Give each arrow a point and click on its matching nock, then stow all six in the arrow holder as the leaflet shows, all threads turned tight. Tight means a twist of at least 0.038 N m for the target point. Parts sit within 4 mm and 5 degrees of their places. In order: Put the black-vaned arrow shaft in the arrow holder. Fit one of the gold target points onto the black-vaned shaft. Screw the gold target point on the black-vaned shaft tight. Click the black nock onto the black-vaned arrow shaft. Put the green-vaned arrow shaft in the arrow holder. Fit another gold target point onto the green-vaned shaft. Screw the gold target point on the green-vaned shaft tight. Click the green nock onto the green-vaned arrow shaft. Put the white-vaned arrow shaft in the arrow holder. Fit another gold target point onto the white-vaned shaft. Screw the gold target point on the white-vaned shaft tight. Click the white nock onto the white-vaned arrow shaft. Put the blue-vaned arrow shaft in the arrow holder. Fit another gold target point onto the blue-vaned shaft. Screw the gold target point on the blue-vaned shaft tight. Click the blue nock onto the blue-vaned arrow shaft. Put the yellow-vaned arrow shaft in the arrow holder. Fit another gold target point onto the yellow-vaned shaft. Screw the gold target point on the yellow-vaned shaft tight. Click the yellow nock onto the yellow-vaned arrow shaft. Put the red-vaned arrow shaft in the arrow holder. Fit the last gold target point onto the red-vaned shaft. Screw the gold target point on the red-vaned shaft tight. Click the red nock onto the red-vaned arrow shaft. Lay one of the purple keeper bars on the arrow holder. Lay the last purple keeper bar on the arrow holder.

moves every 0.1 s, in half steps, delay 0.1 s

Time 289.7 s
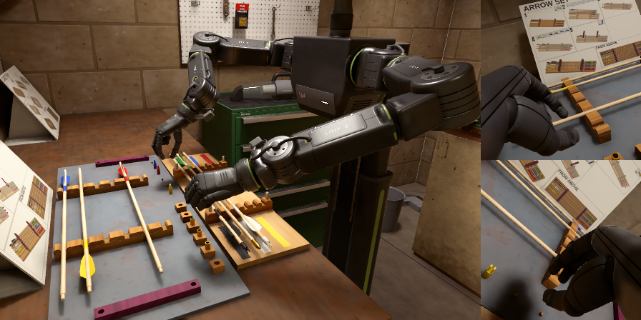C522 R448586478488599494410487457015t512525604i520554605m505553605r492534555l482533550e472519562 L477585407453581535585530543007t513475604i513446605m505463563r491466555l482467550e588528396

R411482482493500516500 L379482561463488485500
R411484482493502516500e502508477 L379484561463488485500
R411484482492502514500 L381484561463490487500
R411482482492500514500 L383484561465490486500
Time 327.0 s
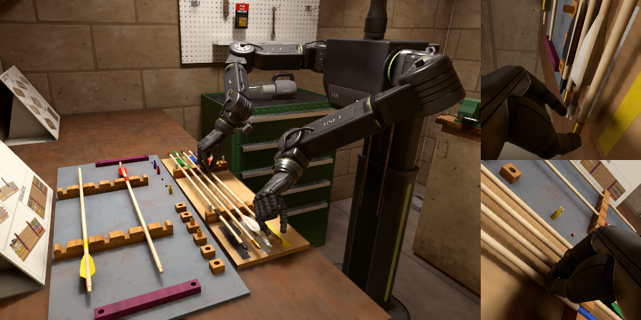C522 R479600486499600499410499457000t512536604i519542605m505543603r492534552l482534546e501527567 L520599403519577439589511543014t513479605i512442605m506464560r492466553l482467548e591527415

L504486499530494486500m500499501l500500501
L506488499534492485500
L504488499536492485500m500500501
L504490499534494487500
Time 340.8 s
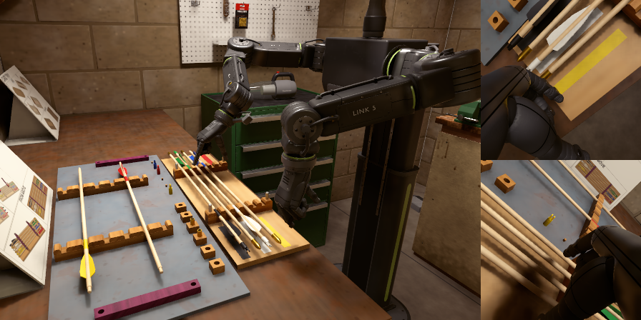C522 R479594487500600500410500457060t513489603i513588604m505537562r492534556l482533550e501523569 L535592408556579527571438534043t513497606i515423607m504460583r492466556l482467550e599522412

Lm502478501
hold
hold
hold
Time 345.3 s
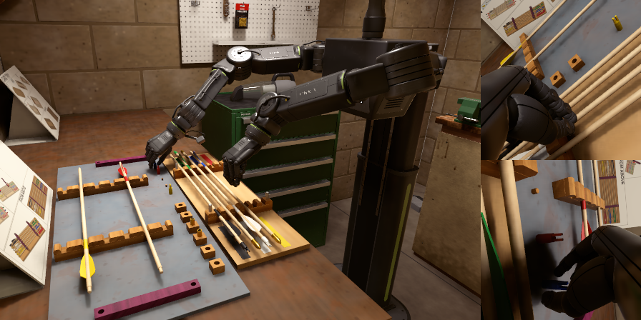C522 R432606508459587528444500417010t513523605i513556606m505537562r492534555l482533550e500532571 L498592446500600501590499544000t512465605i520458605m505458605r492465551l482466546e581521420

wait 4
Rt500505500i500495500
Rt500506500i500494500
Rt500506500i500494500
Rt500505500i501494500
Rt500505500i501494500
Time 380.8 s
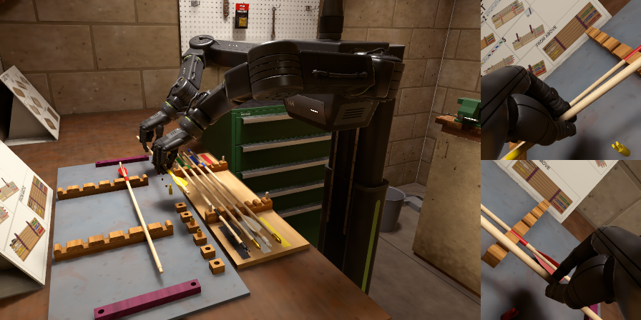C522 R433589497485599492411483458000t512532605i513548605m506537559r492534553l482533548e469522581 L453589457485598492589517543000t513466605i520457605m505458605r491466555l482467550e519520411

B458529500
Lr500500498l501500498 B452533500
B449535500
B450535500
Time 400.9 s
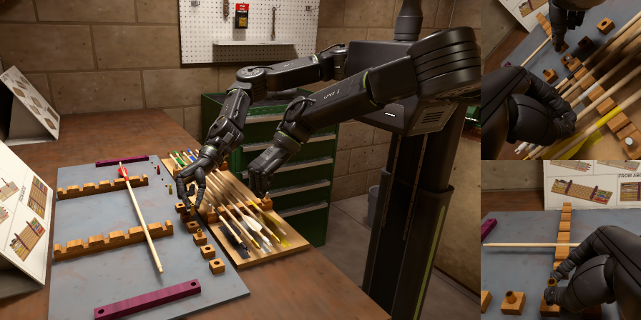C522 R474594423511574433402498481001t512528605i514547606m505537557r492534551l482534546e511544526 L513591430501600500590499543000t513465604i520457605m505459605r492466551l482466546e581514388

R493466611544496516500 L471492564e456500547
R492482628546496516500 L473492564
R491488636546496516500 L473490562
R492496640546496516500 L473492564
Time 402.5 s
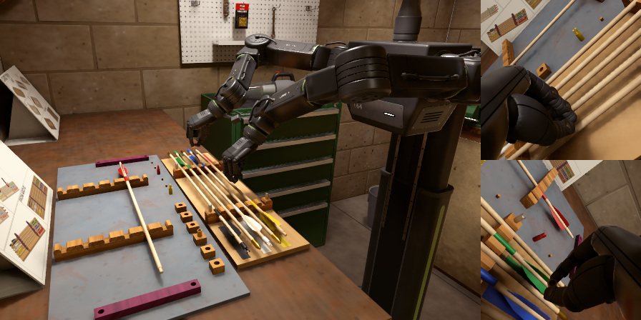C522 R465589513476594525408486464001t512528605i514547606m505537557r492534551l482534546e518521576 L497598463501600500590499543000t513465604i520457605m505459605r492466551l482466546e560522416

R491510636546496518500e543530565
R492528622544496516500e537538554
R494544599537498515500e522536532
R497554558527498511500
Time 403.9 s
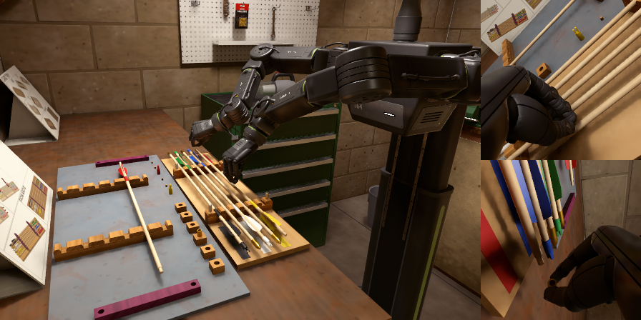C522 R462600541464576554411488457001t512528605i514547606m505537557r492534551l482534546e524530587 L497598462501600500590500543000t513465604i520457605m505459605r492466551l482466546e560523416

hold
L502498498
hold
hold
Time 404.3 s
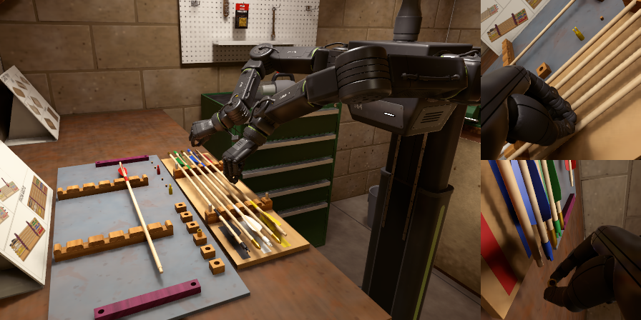C522 R462600540464576554411488457001t512528605i514547606m505537557r492534551l482534546e524530587 L497598462501600500590500543000t513465604i520457605m505459605r492466551l482466546e560523416

hold
L504500499
L504510501
L504520501
L502524502
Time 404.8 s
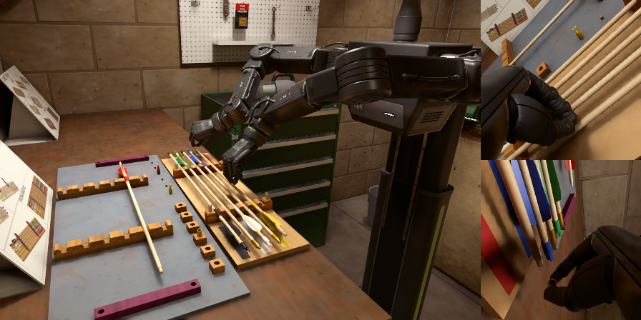C522 R462600540464576554411488457001t512528605i514547606m505537557r492534551l482534546e524530587 L497599462501600500590500543000t513465604i520457605m505459605r492466551l482466546e560523416

L502522502
L504520501t500496499
L506522501t501490496i499505498m500503499
L506524501t502483493i498508497m500506498r500499499l500500499
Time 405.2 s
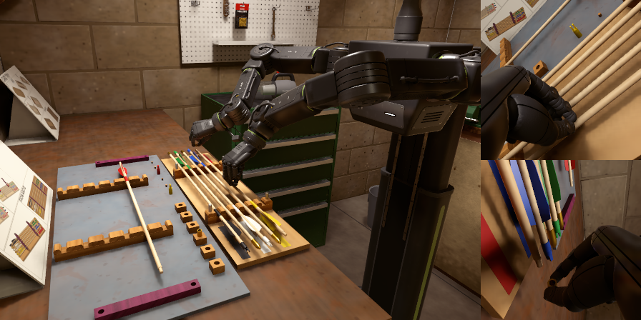C522 R462599540463576554411488457001t512528605i514547606m505537557r492534551l482534546e524530587 L497601462500600500590500543000t513465604i520457605m505461603r492466551l482466546e559525416

L504524499t501485494i498507497m500505499r500499498l500500498
L504526499t501487495i498506498m499503500
L502526500t501486494i497507497
hold
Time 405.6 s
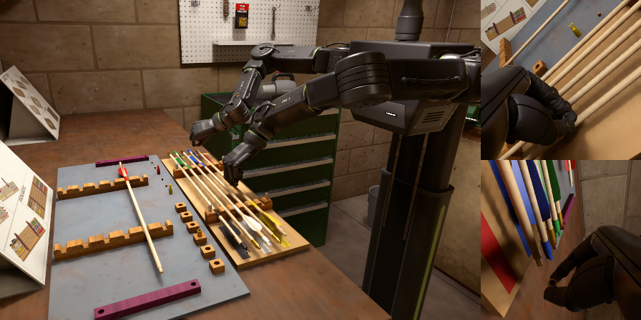C522 R462599540463576554411488457001t512528605i514547606m505537557r492534551l482534546e524530587 L497601463500600500590500543000t513464604i520457605m505463602r492465549l482466544e559525416

Lt501490497i498505498m500500501
Lt501494498i499504499m501498502l501500501
Lr500500501
hold
Lt500494498r500501502l500500502
R499504496 L504526499
R500510492 L504528499
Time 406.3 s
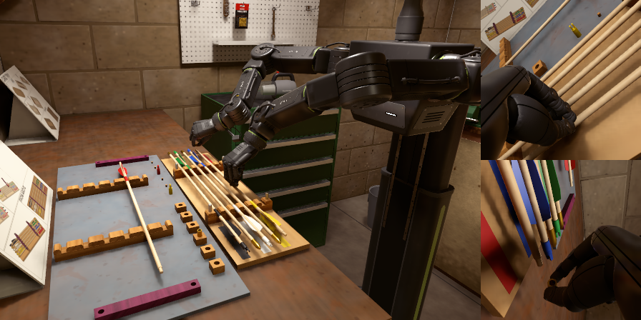C522 R462599540463576554411488457001t512528605i514547606m505537557r492534551l482534546e524530587 L497601463500600500590500543000t513464604i519457605m505464602r492465550l482466545e559526416

R500514490
R500514490
R499510492
hold
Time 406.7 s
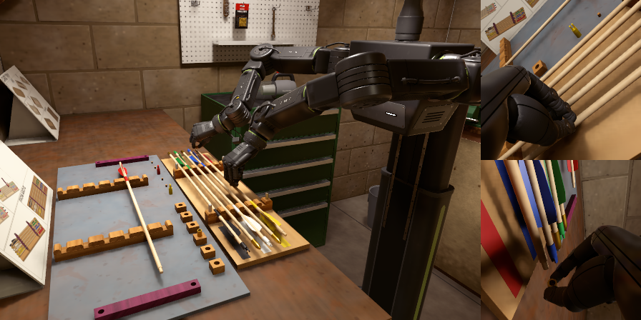C522 R462601539463576554411488457001t512528605i514547606m505537557r492534551l482534546e523530585 L497601463499600500590501543000t513464604i519457605m505464602r492466551l482466547e559526416

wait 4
R498502498
hold
R496502499
R498502498
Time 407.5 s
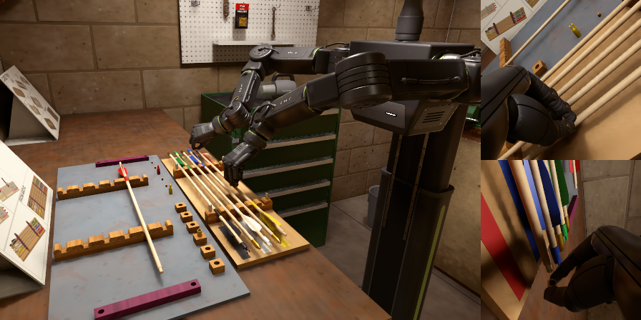C522 R462602539463576554411488457001t512528605i514547606m505537557r492534551l482534546e522531585 L497601463499600500590501543000t513464604i519457605m505464602r492466551l482466547e559526416

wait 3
R497502494
R494502491
R492504489
R492504487
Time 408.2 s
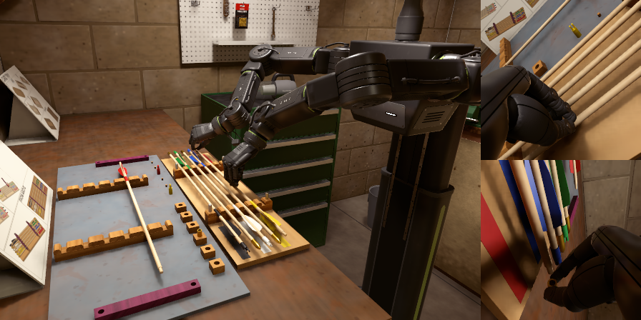C522 R462602538463576554411488457001t512528605i514547606m505537557r492534551l482534546e522531584 L497601463499600500590501543000t513464604i519457605m505464602r492466551l482466547e559526416

R496502489 L504530499
R498502490
R501500494
R503500493
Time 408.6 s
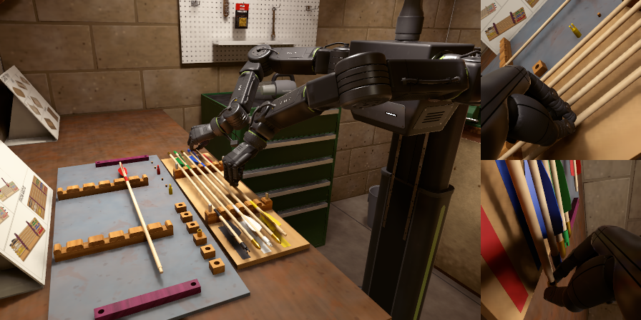C522 R461603537463576554411488457001t512528605i514547606m505537557r492534551l482534546e521531582 L497601463499600500590501543000t513464604i519457605m505464602r492466551l482466547e559526416

R505498493
R505498493
R505498495
R505500495
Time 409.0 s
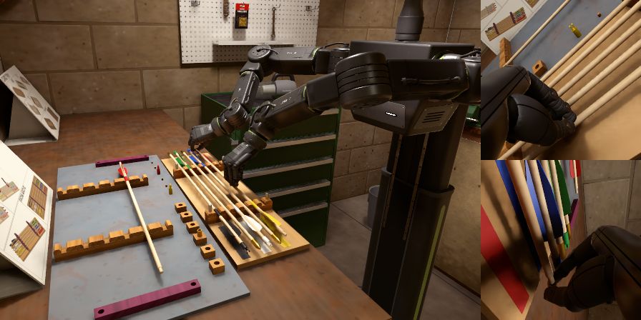C522 R462602536463576554411488457001t512528605i514547606m505537557r492534551l482534546e521531582 L497601463499600500590501543000t513464604i519457605m505464602r492466551l482466547e559526416

R503500495
R503500493
R503498493
R503500493
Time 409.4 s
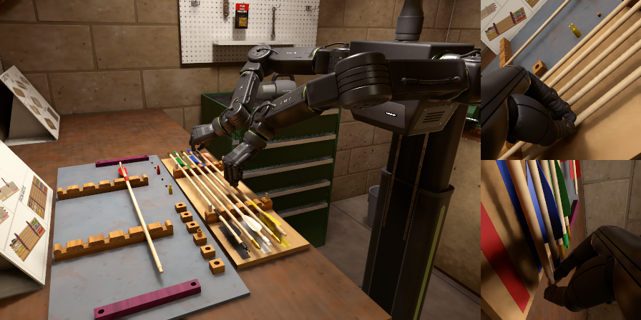C522 R462602535463576554411488457001t513529605i514547606m505537557r492534551l482534546e521531582 L497601463499600500590501543000t513464604i519457605m505464602r492466551l482466547e559526416

R501500496
hold
hold
R501500496
R503500493
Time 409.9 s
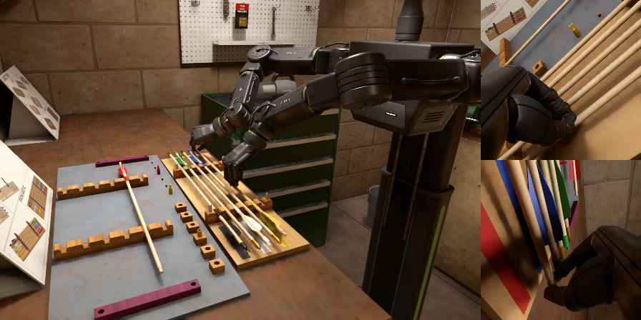C522 R463602535463576554411488457001t513529605i514548606m505537557r492534551l482534546e520531582 L497601463499600500590501543000t513464604i519457605m505464602r492466551l482466547e559526416

R502500491
R502500491
R502500491
hold
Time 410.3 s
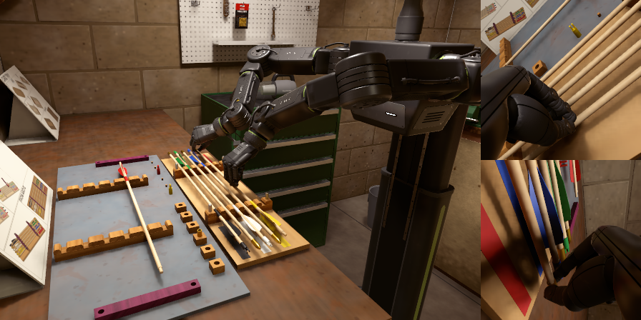C522 R463602534463576554411488457000t513529605i514548606m505537557r492534551l482534546e520531581 L497601463499600500590501543000t513464604i519457605m505464602r492466551l482466547e559526416

hold
hold
R499500496
R497498496
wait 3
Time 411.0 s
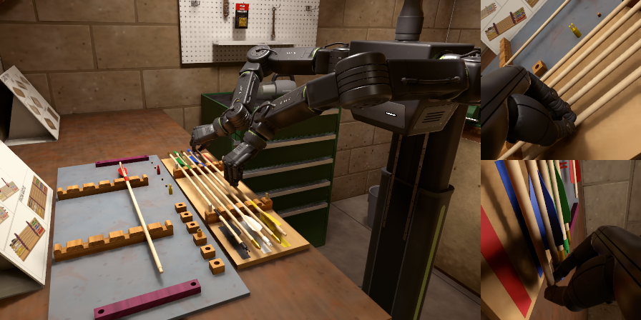C522 R463602533463576554411488457000t512529605i514548606m505537557r492534551l482534546e520531581 L497601463499600500590501543000t513464604i519457605m505464602r492466551l482466547e559526416

R499500496
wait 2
Rt500503499i500497499
R502502498t501500500i500501500
Rt500499500
Rt500498500i500502500
Rt500497500i500502500
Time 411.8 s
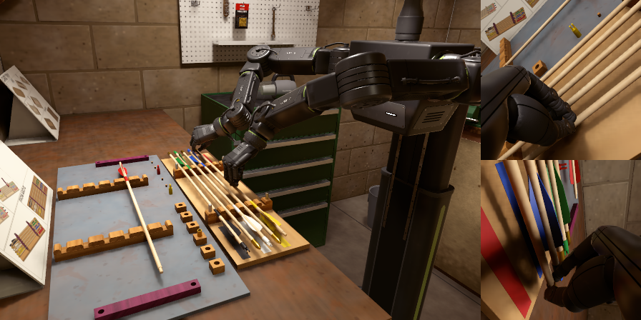C522 R464602533463576554411488457002t512528605i514549606m505537557r492534551l482534546e520531581 L497601463499600500590501543000t513464604i519457605m505464602r492466551l482466547e559526416

Rt501497500i500503500
R498500500
R498498500t501500500i499503500m500500502r500500502l500500501
R498484500500500498500t500501500m500499503r500499502l500499502
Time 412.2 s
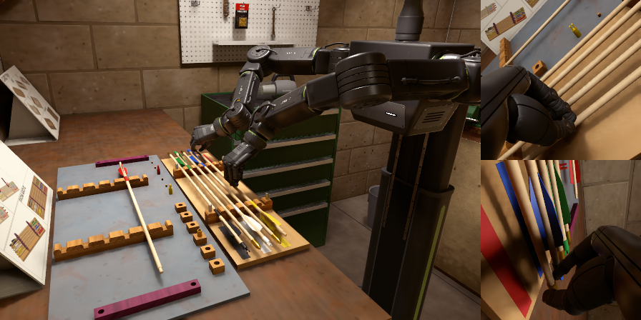C522 R464602533463576554411488457006t513525605i514551606m505537557r492534551l482534546e520531581 L497601463499600500590501543000t513464604i519457605m505464602r492466551l482466547e559526416

R500472500499500496500t500500499m500499503r500499503l500499502
R505468503495502487500t500494500i500507500m500500502r500500502l500499502
R507472507494506477500t500488500i500512499m500500502r500500502
R510480510490508467500t500488500i500511499l501500501
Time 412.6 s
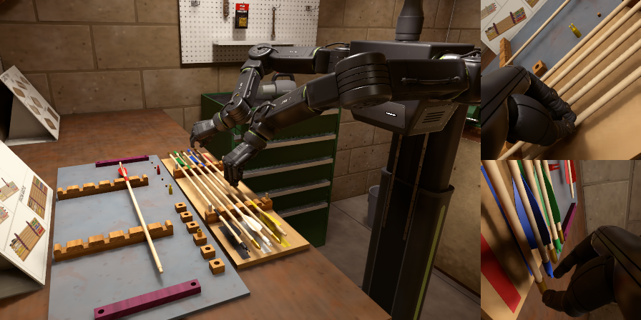C522 R464598534467578553410491457011t513523604i513556606m505536561r492534554l482533549e521530583 L497601463499600500590501543000t513464604i519457605m505464602r492466551l482466547e559526416

R512486510489508461500m500500501e513476516
R512490512488508459500
R512490512488508458500t500499500
R512492512488508458500
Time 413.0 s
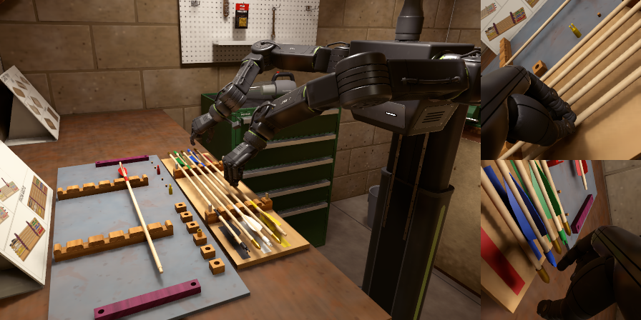C522 R467596535484585550408505461025t513513604i513565605m505536562r492534555l482533550e523526586 L497601463499600500590501543000t513464604i519457605m505464602r492466551l482466547e559526416

R512492512488508459500
R514492512486508460500
R512492512486508460500
R512492512488508458500
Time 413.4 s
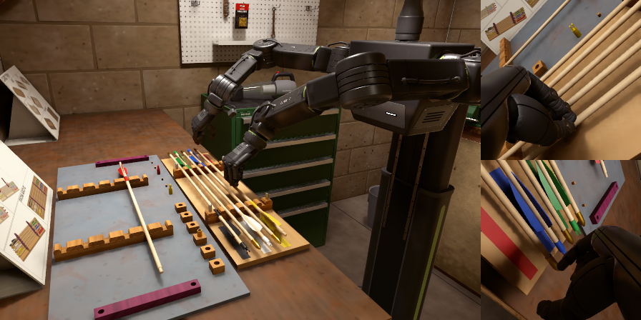C522 R470594538510590543410527465025t513513604i513565605m505536562r492534555l482533550e525525588 L497601463499600500590501543000t513464604i519457605m505464602r492466551l482466547e559526416

R513494514488510456500
R514498512488510456500
R512502512488508456500
R510510508489506461500
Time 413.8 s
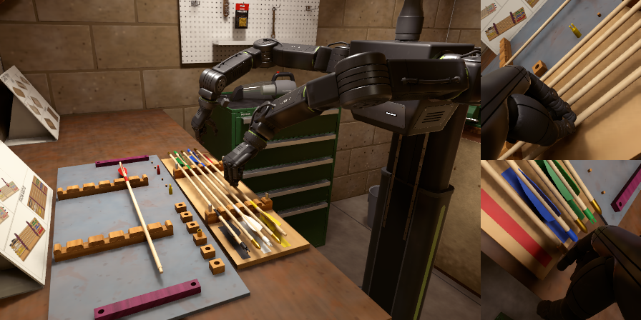C522 R473593540532588536417544466025t513513604i513565605m505536562r492534555l482533550e525524588 L497601463499600500590501543000t513464604i519457605m505464602r492466551l482466547e559526416

R505518505490506467500
R503534504491506475500
R500544502494506479500
R498536500495504487500e488506482
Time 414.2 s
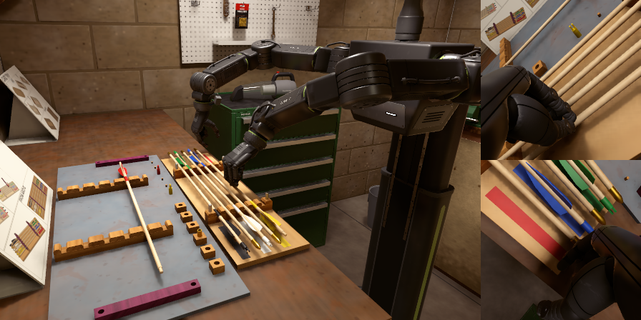C522 R475597541551581528427559466025t513513604i513565605m505536562r492534555l482533550e523525585 L497601463499600500590501543000t513464604i519457605m505464602r492466551l482466547e559526416

R498520498
R498506498500500498500
R500502498
hold
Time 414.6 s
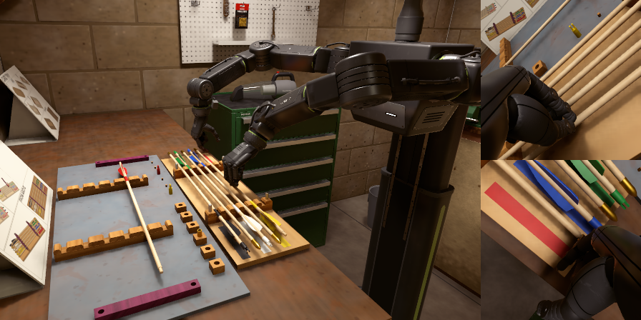C522 R476600541556579526429562466025t513513604i513565605m505536562r492534555l482533550e521526583 L497601463499600500590501543000t513464604i519457605m505464602r492466551l482466547e559526416

hold
R488512492
R477522488
R475516486
R477504488
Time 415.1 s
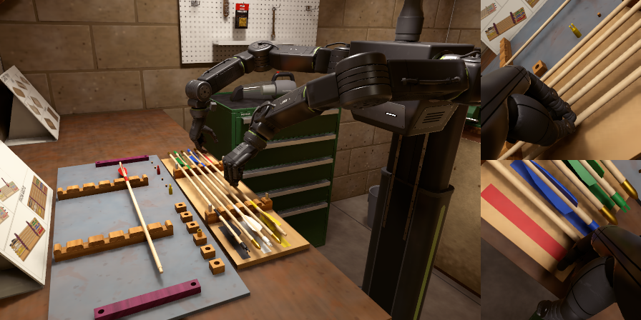C522 R474602540555579527429561466023t513513604i513561605m505536562r492534555l482533550e520527581 L497601463499600500590501543000t513464604i519457606m505464602r492466551l482466547e559526416

R477498488i499507500
R475494486i499509500
R473492487i499512501 L502532500
R473490487i499514501
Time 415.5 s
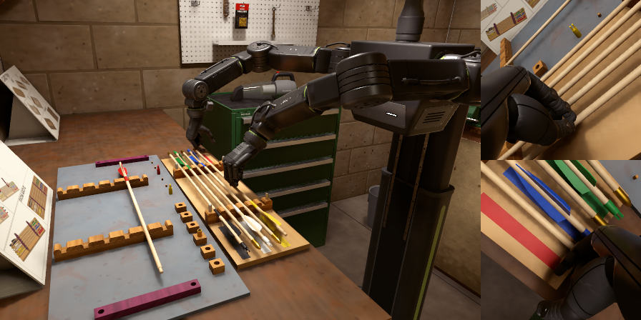C522 R471601539555579526429561465021t513513604i513557604m505536562r492534555l482533550e518527579 L497601463499600500590501543000t513464604i520456606m505464602r492466551l482466547e559526417

R471490485i499516501
R473488485i498518500
R486476492i498519500
R507466503i498520499
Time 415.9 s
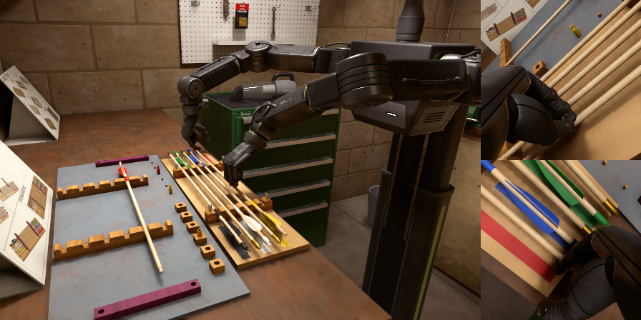C522 R467598537555579526429561465022t513513604i513559605m505536562r492534555l482533550e517527575 L497601463499600500590501543000t513464604i520457606m505464602r492466551l482466547e559526417

R527474513i499518499
R540492519i499512499
R543520520i500495500
R534540516i501489501
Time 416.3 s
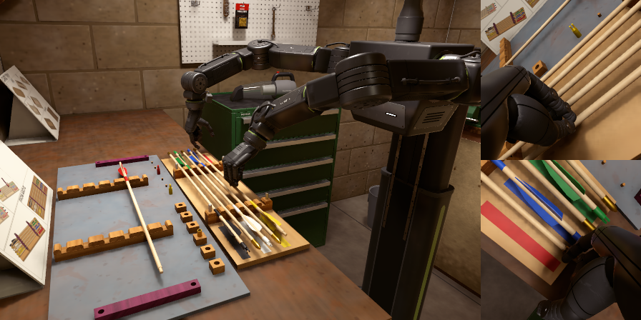C522 R471594539555579527429561466032t513513604i512578604m505536562r492534555l482533550e519525580 L497601463499600500590501543000t513464604i519457605m505464602r492466551l482466547e559526416

R511550504i501489501
R489546494i501493500e486512478
R477526488i500497500e483504473
R477506488
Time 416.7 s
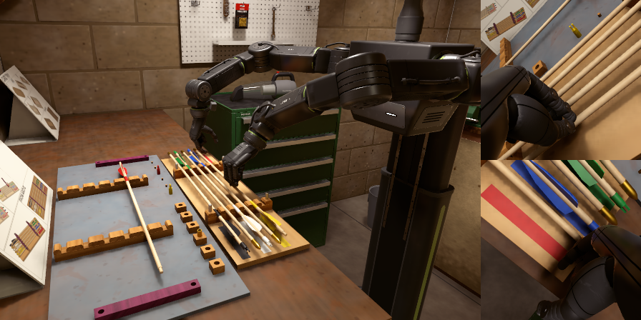C522 R474602540556579527429562466024t513513604i513564605m505536562r492534555l482533550e520527581 L497601463499600500590501543000t513464604i519457606m505464602r492466551l482466547e559526416

R477498488
R475494488i500507500
R473490487i499509500
R471488485i499512500
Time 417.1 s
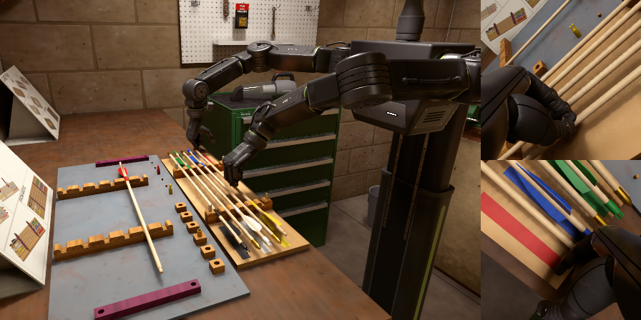C522 R471601539555579526429561465021t513513604i513557605m505536562r492534555l482533550e518527579 L497601463499600500590501543000t513464604i520457606m505464602r492466551l482466547e559526417

R471488485i499514500
R473488487i499516500
R489476494i498519501
R507466503i498519500
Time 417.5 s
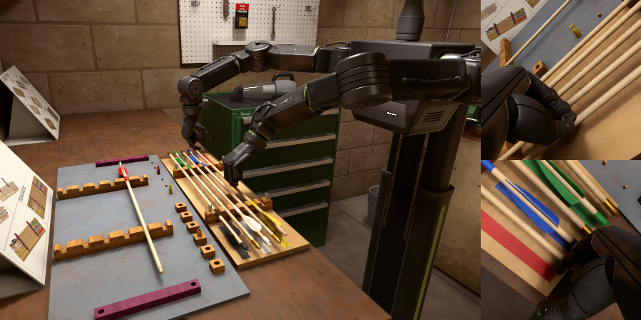C522 R467598537555579526429561466022t513513604i513559604m505536562r492534555l482533550e517527575 L497601463499600500590501543000t513464604i520457606m505464602r492466551l482466547e559526417

R527474511i498516500
R538490517i499510499
R542520518i500495500
R534540516i501490501
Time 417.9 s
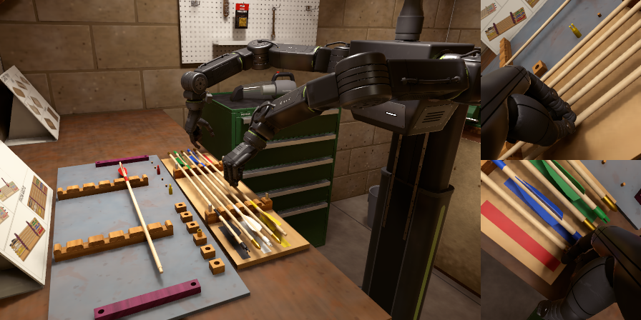C522 R472595539555579527429561466031t513513604i512577605m505536562r492534555l482533550e519525580 L497601463499600500590501543000t513464604i519457605m505464602r492466551l482466547e559526417

R511548504i501490501
R489544494e488512480
R477526488e483506473
R477508488e485500476
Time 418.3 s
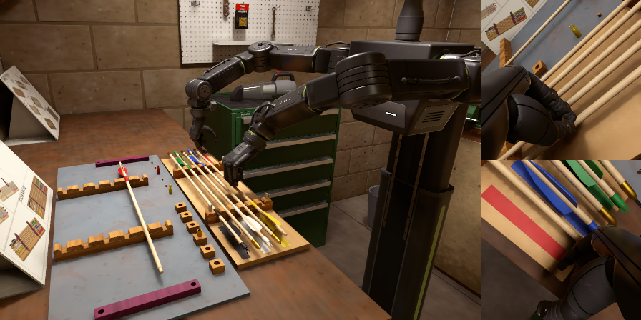C522 R474601540556579527429562466025t513513604i513565606m505536562r492534555l482533550e520527581 L497601463499600500590501543000t513464604i519457605m505464602r492466551l482466547e559526417

R477496488e488496480
R475492488i500507499
R473490487i499508499
R473490487i499512500 L504532499
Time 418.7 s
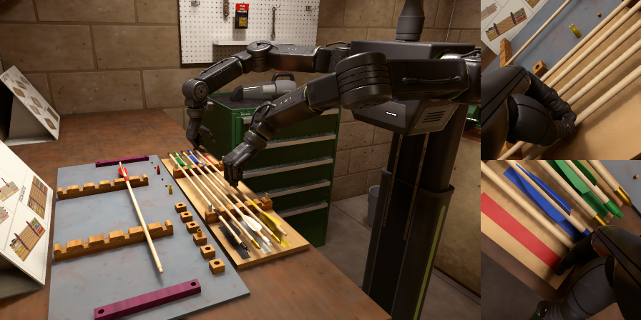C522 R471601539555579526429561465021t513513604i514557605m505536562r492534555l482533550e518527578 L497601463499600500590501543000t513464604i520457606m505464602r492466551l482466547e559526417

R471490485i498515501
R473488487i498517501
R486474492i498519500
R507466503i498519500
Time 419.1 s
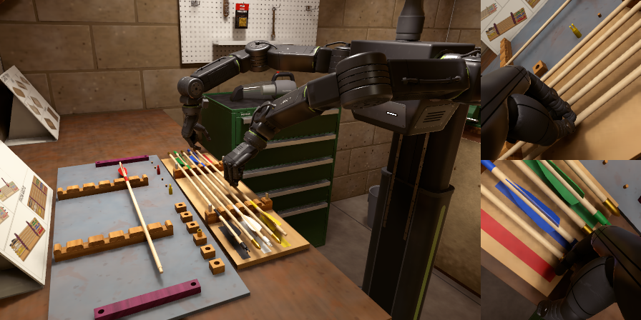C522 R468598537555579526429561465022t513513604i513559605m505536562r492534555l482533550e517526575 L497601463499600500590501543000t513464604i520457606m505464602r492466551l482466547e559526417

R527472511i499517499
R540490519
R542518518i501495501
R534540516i501490501
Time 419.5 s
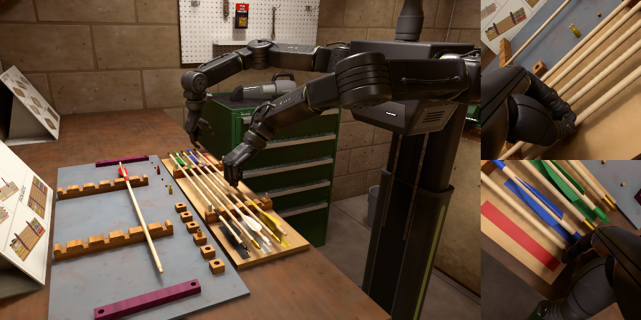C522 R472594539555579527429561466031t513513604i512577604m505536562r492534555l482533550e519525580 L497601463499600500590501543000t513464604i519457606m505464602r492466551l482466547e559526416

R511550504i501490501
R489546494i500494500
R479526488
R477506488
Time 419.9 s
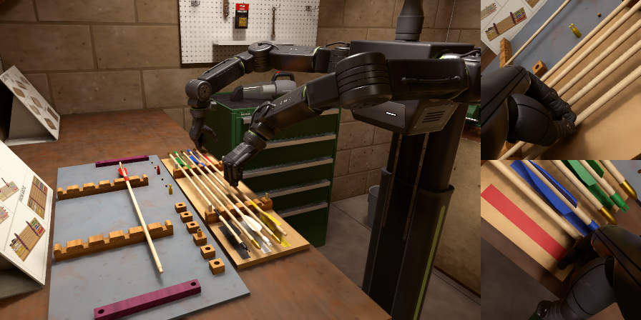C522 R474601540555579527429562466026t513513604i513567605m505536562r492534555l482533550e520527581 L497601463499600500590501543000t513464604i519457606m505464602r492466551l482466547e559526416

R477496488i500504500
R475492486i500506500
R473490487i499508500e487492476
R473488485i499511500
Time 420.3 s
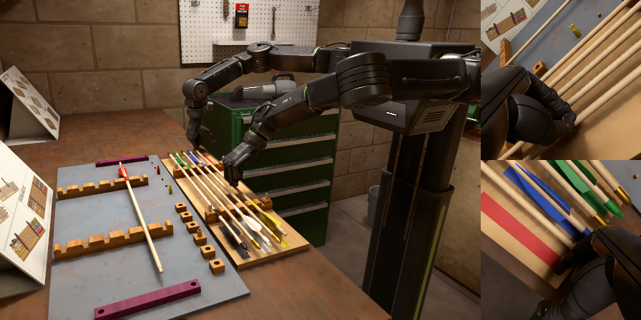C522 R472601539555579526429561466021t513513604i513558605m505536562r492534555l482533550e519528579 L497601463499600500590501543000t513464604i520457606m505464602r492466551l482466547e559526417

R471488485i499514500
R473488485i499516500
R488476492i498518501
R504464501i498519500
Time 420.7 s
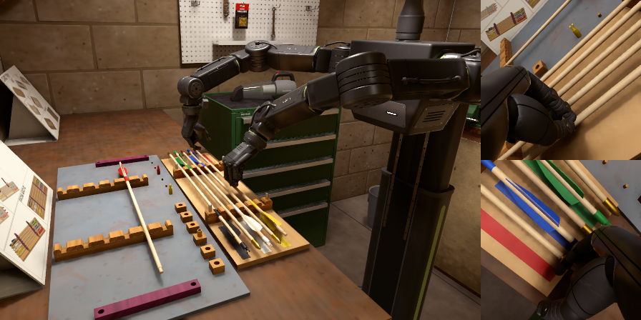C522 R467598537555579526429561466022t513513604i513559604m505536562r492534555l482533550e517526575 L497601463499600500590501543000t513464604i520457606m505464602r492466551l482466547e559526417

R511468504i499516500
hold
Ri500495500
Ri501490501
